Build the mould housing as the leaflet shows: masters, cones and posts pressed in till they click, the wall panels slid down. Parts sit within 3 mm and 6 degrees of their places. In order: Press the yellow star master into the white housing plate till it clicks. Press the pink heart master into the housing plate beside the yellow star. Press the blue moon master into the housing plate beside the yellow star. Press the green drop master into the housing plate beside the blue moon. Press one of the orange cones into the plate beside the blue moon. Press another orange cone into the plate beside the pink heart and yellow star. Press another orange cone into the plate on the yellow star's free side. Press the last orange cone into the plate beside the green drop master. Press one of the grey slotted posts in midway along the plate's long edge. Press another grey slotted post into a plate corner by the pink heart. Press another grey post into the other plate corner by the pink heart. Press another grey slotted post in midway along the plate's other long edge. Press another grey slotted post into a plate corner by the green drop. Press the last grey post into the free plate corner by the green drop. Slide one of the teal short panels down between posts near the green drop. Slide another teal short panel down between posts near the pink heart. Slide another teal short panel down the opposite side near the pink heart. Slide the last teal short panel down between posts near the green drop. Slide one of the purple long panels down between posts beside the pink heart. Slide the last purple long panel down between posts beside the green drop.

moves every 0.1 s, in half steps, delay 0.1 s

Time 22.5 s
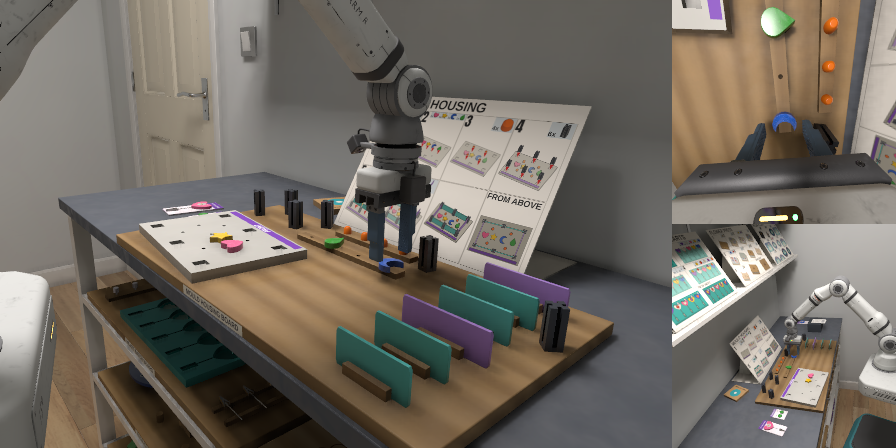C517 R522564422499600500575501566052e462447379

R500520500
R500516500
R500510500
R500504500500500500460
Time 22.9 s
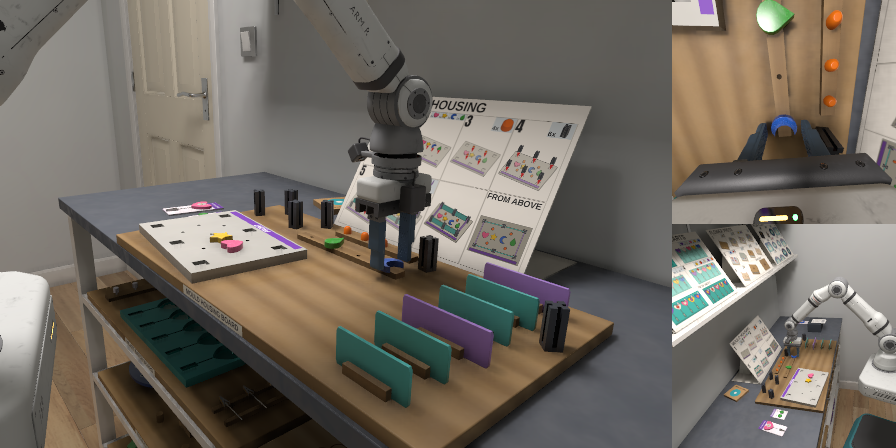C517 R522567422499600500576501565048e463448380

R500500498500500500460
R500500498500500500461
R500500500
R500496500
